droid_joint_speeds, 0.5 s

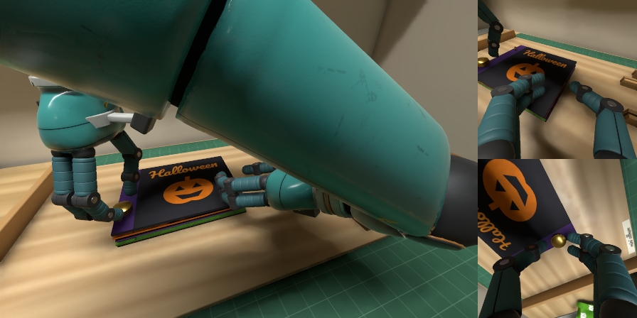R joints 110 21 -102 81 -74 64 103, 442 63 64, -1 0 -100, -90 43 1, 31, tips 0 -24 145, 12 23 146, -12 24 146. L joints 97 -16 -108 65 -139 108 46, 450 -114 55, 83 43 -37, 45 -89 -1, 38, tips 0 28 146, 12 -27 147, -12 -27 146. Torso joints 471. Base. Head -19 30. Camera 193 -29 246, 82 -28 -50, -32 -95 0

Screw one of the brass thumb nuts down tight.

[-0.11, 0.01, 0.16, 0.00, -0.16, 0.13, -2.05, 0.76, 0.000, 0.000, 0.000, 0.000, 0.000, 0.000, 0.000, 0.000, 0.000, 0.00, 0.00, 0.00, 0.00, 0.00, 0.00, 0.00, 0.69, 0.000, 0.000, 0.000, 0.000, 0.000, 0.000, 0.000, 0.000, 0.000, 0.000, 0.000, 0.000, 0.000, 0.00, 0.00]
